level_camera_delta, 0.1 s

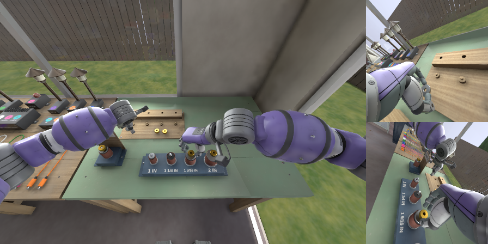R 32 417 227, 0 100 0, -86 -1 51, 29, tips 15 25 125, 24 69 125, 7 69 126, -10 42 58. L -271 483 386, 0 100 1, 74 1 -67, 14, tips 17 -26 107, 18 -66 108, 6 -45 63, -10 -42 56. Base. Head 0 48. Camera 528, 0 74 67, 100 0 0

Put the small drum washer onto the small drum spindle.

R498489504500500500503t500499500i500500500m500502500r500499505 L530483479500518500486t500497498i500504498m500500500r500500500 B500500500
